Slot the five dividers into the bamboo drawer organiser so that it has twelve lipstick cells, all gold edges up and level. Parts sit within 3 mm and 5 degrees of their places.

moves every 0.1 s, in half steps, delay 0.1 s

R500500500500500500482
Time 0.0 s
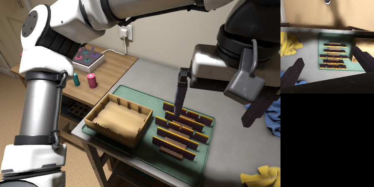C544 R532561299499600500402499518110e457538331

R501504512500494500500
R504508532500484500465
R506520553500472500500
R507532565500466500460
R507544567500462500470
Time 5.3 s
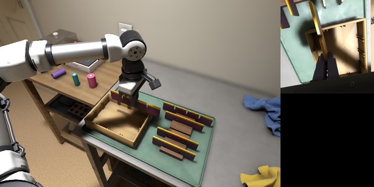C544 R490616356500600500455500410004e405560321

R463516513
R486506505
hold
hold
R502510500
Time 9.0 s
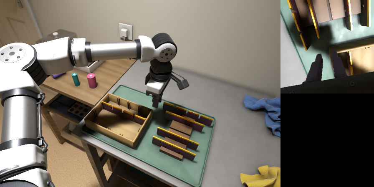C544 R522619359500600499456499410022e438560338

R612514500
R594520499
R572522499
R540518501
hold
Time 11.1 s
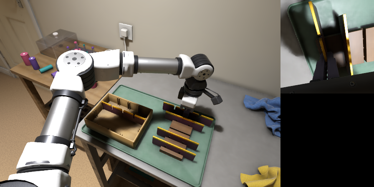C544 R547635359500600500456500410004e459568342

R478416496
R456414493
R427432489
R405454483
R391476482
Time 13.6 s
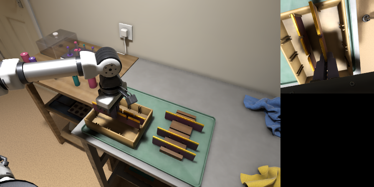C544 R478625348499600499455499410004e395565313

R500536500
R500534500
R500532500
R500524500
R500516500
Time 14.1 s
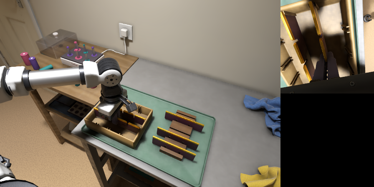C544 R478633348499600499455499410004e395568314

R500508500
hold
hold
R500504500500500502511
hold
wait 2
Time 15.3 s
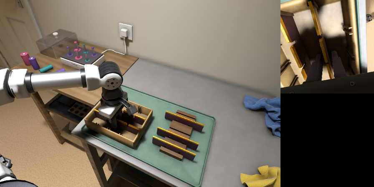C544 R478634348499600499455499410022e395567314

R537430481
R563442466
R581460456
R590478450
R594490451500500498500
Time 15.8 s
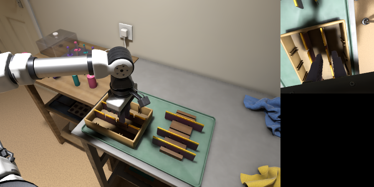C544 R492620340499600499455499410022e406559321

R596498451
R596502449
R594506449
R594510451
R585516456
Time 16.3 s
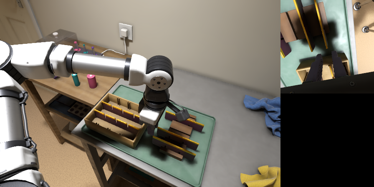C544 R516620328499600500456499410022e429555333

R569522463
R546520475
hold
R504502498
hold
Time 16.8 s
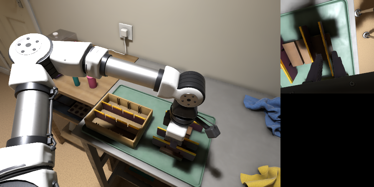C544 R528624321499600500456500410022e440555337

hold
R500514502
R500528502
R500542502
R500544500
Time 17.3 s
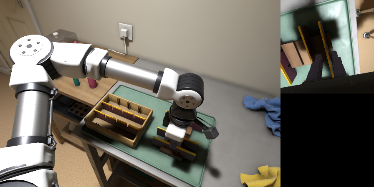C544 R528627322500600500456500410022e440557338

R498540500
R500530500500500500478
R500518500
R500510500
hold
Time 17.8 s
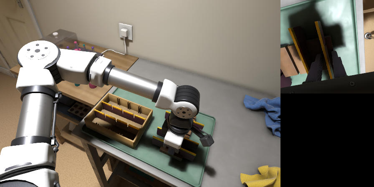C544 R528635322500600500456499410011e441560339

R500500500
hold
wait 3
R500472500
R500444500500498500500
R498432502500488500500
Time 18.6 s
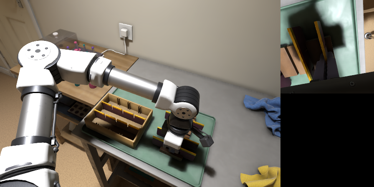C544 R528632322500600500456500410003e440558338

R496442502500476500500
R489452507500466500500
R483460513500462500500e476496492
R477468518500462500500e468518498
R470476522498462500500e466512494
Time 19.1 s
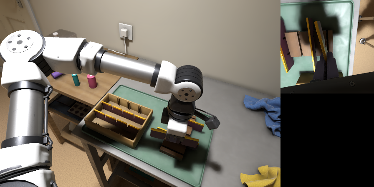C544 R526619323500600500479500402003e435554335

R468482524500462500500e465496487
R466486524500462500500
R464490524500462500500
R464492526500462500500
R466494526500462502500
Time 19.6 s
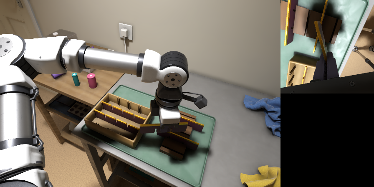C544 R517615329500600500513500401003e426553331

R466498526500462502500e469512490
R464500526500462500500e466530494
R464502526500462500500e467524492
R464502528500462500500
R464502526500462500500
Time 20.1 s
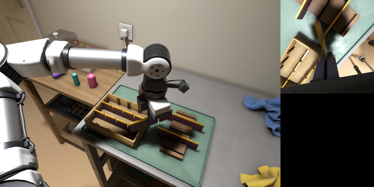C544 R508614336500600500545500411003e417556328

R464504526500462500500
R464506526500462500500
R466508528500462500500
R466508526500462500500
R466510526500460500500
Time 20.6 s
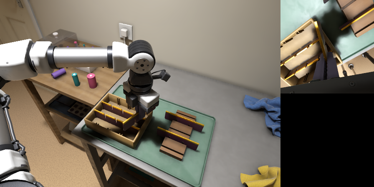C544 R499616343500600500573500431003e410555323

R466512524500462500500
R473514520500468500500
R481514515500476500500
R489510507500486500500
hold
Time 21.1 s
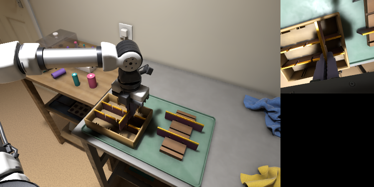C544 R492619347500600500589500454003e406555320

hold
hold
R500510500500498502500
R500520502
R500524502
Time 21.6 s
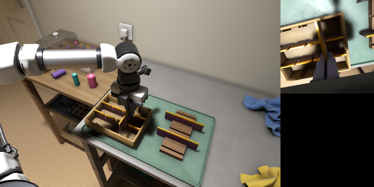C544 R492621348499600500590500456003e407555320

R500524500
R500524498
R500528500
R500532500
R500536500
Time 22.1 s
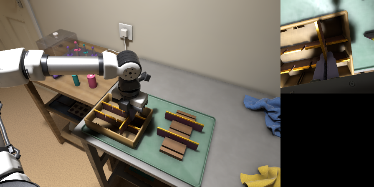C544 R492628348499600500590500456003e407558322

R500536500
R500532500
R500524500
R500516500
hold
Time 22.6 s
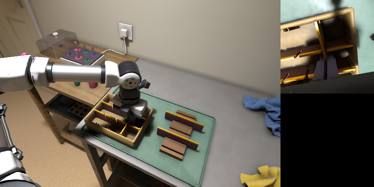C544 R492635348499600500590500456003e407561323

R500502500
hold
hold
R500502500500500500511
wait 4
R500500500
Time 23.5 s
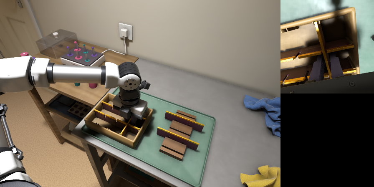C544 R492636348499600500590500456014e407561323

R500484500500500500508
R500456500
R504438498500510500500
R510444497500526500500
R519460493500538500500
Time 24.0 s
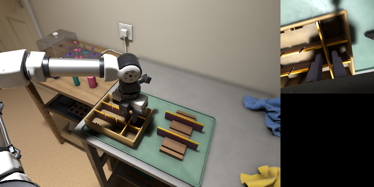C544 R492627347500600500588500452022e407558322

R527472488500542500500
R533478484500542500500
R539482485500540500500
R539488485500540500500
R541492483500542500500
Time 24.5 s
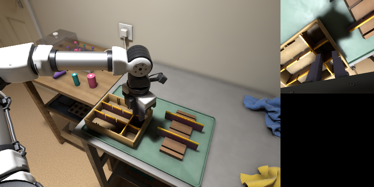C544 R501620344500600500562500421022e413557326

R541494483500542500500
R541496483500540500500
R541498483500540500500
R541498483500542500500
R541500483500542500500
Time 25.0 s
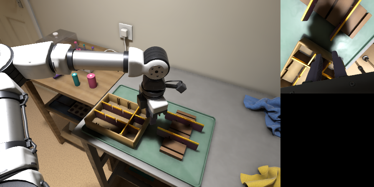C544 R512619340500600500529500404022e422558331

R541502483500540500500e537514521
R541504483500540500500e539516521
R541504483500542500500
R541506481500542500500
R541506483500540500500
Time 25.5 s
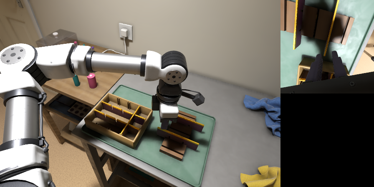C544 R522620335499600500492500400022e432561336

R541508483500540498500
R539510485500540498500
R535514484500538500500
R529516488500532500500
R519514493500522500500
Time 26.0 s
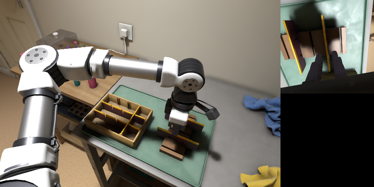C544 R532623331500600500460500408022e442564340

R506506496500510500500
R502502498
R500500500
hold
R500506500
R500520496
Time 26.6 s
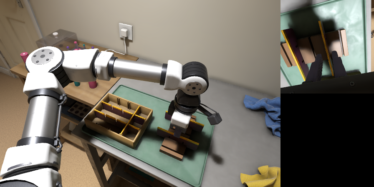C544 R533624331500600500456500410022e443565340

R500534496500502500500
R500544498
R500542500
R500536500
R500524500500500500478
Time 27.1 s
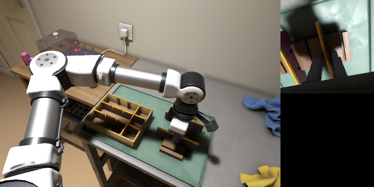C544 R533633331500600500455500411022e444569341

R500514500
hold
hold
R500500500
hold
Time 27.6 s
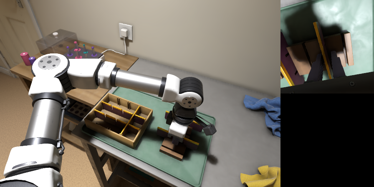C544 R533635331500600500455500411005e444570341

hold
hold
hold
R500496500
R500472500
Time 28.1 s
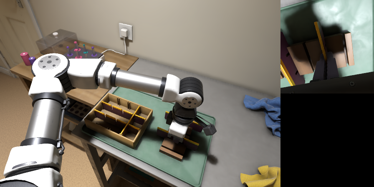C544 R533635331500600500455500411003e444570341

R500444500500498500500
R496432502500486500500
R490436505500474500500
R479448511500466500500
R469458514500464500500
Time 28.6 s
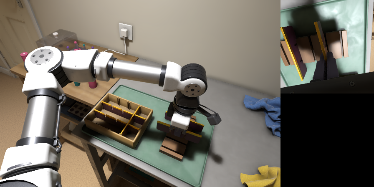C544 R532622331500600500466500406003e441562339

R461470515500462500500
R457478519500462500500
R454484521500462500500
R452488521498462500500
R450492521498462500500
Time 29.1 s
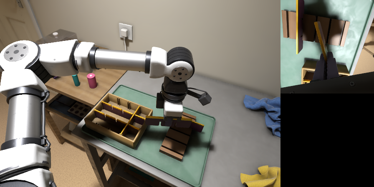C544 R521615336500600500499500400003e429558334

R450494523500462500500e455500481
R450496523500462502500e455496479
R452498523500460500500e458494477
R450498523500460500500e458492475
R450500521500462500500
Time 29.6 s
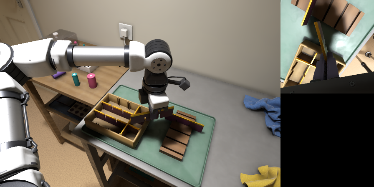C544 R509614341500600500534500406003e418557329

R450502521500462502500
R452504523500462500500
R450504523500462500500
R450506523500462500500
R450506521500462502500
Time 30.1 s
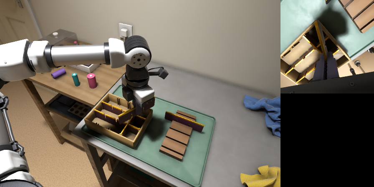C544 R496615347500600500563500422003e408556322

R452508521500462500500
R452510521500462500500
R452512521500462500500
R461514519500468500500
R471514514500474500500
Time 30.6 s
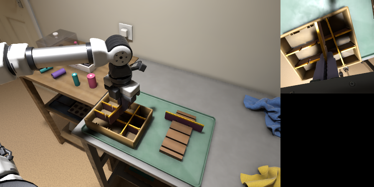C544 R484617352500600500585500448003e400556315

R483510507500484500500
hold
R500500500
hold
hold
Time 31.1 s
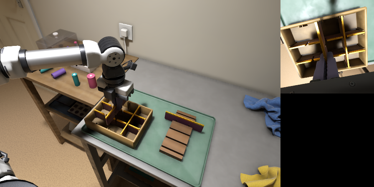C544 R481619353500600500590500456003e399556314

hold
R502510500
R504520500500502502500
R502526500
R500524502
R500524500
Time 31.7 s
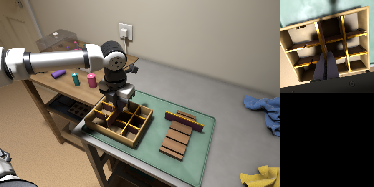C544 R481624353499600500589501455003e400557316

R500528500
R500532500
R500536500
R500536500
R500532500
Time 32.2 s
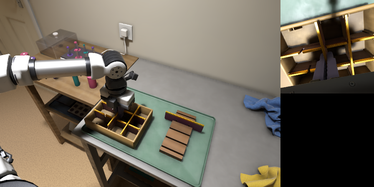C544 R481632353499600500589501455003e400561317

R500524500
R500516500
R500508500
hold
hold
R500502500500500500511
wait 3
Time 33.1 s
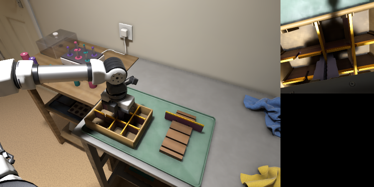C544 R481635353499600500589501455003e400563317

hold
hold
R500484500500500500508
R500454500
R508438501500510500500
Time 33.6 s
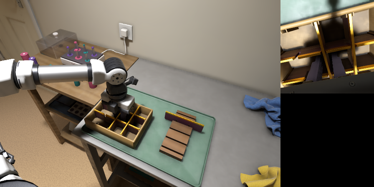C544 R481634353499600500589500455022e400561317

R520442499500526500500
R536456497500538500500
R548470495500542500500
R554480496500542500500
R558486496500540500500
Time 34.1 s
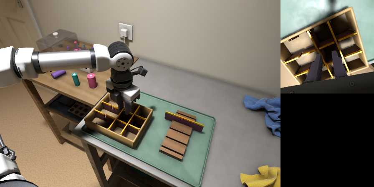C544 R489622353499600500575500433022e406558321

R558490496500540500500
R558492496500542500500e546514535
R558494496500542500500e546514533
R561496494500540500500
R561498494500540500500
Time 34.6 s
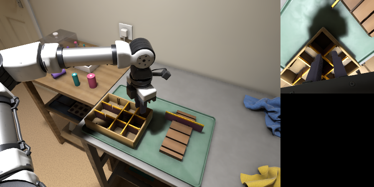C544 R502619352499600500549500413022e416559328

R560500496500542498500
R560502496500542498500
R558502496500540500500
R558504496500540500500
R558504496500540500500
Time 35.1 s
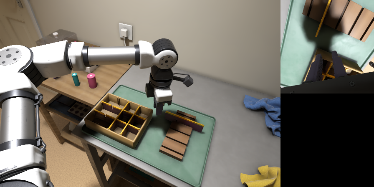C544 R519619351499600500511500401022e432562336

R560506496500542500500
R560506496502542500500
R559508494502540498500
R559510494500540498500
R552514496500538500500
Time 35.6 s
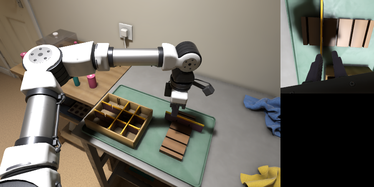C544 R534621350500600500475500403022e446565341

R542516497500532500500
R528514498500522500500
hold
hold
hold
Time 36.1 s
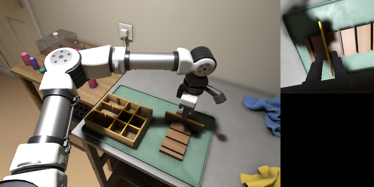C544 R542624349499600500456499410022e453567342

hold
R500514500
R500528500
R498540498
R500544498
R500540500
